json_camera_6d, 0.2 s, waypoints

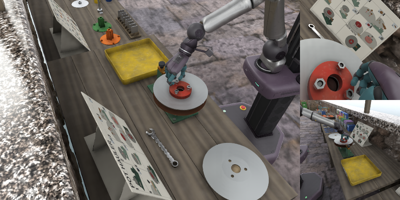R 117 -78 1105, -1 68 73, -73 49 -47, 17, tips 17 24 106, 17 69 108, 6 44 74, -10 40 66, -22 39 60. Base. Camera 1674, 1 -68 -73
{"arm": {"position": [0.117, -0.078, 1.105], "rotation": [0.678, 0.540, -0.499, -0.735, 0.491, -0.468], "gripper": 0.017, "thumb": [0.017, 0.024, 0.106], "index": [0.017, 0.069, 0.108], "middle": [0.006, 0.044, 0.074], "ring": [-0.010, 0.040, 0.066], "little": [-0.022, 0.039, 0.060]}, "base": [0.000, 0.000, 0.000]}

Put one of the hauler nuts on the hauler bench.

{"arm": {"position": [0.118, -0.076, 1.107], "rotation": [0.678, 0.539, -0.500, -0.735, 0.490, -0.468], "gripper": 0.017, "thumb": [0.017, 0.024, 0.106], "index": [0.017, 0.070, 0.108], "middle": [0.006, 0.044, 0.075], "ring": [-0.010, 0.040, 0.067], "little": [-0.021, 0.039, 0.060]}, "base": [0.000, 0.000, 0.000]}
